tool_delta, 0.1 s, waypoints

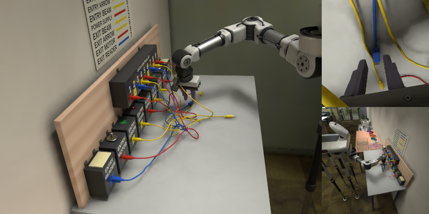R 87 598 1208, 14 95 29, -90 0 43, 28. Base. Camera 643, -4 47 88, 100 8 0

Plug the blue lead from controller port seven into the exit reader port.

R500500500500500500485 B500500500
